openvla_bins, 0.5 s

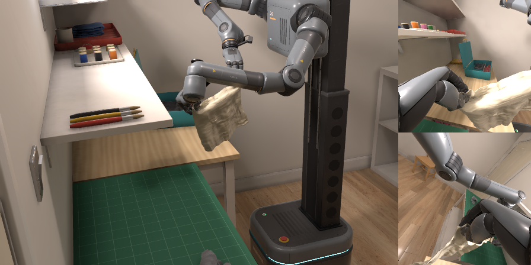R 152 -200 1760, 7 96 27, 4 26 -96, 0, tips 14 46 120, 24 54 124, 6 57 124, -13 51 121. L -11 -96 1692, 35 53 77, 70 40 -59, 0, tips 16 -46 121, 24 -56 124, 6 -56 124, -13 -51 121. Base. Camera 1581, -6 -92 -38

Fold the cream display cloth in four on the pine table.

134 141 121 128 139 133 0 128 128 128 128 128 128 128 128 128 128 128 128 120 117 126 100 113 168 0 128 128 128 128 128 128 128 128 128 128 128 128 128 128 128
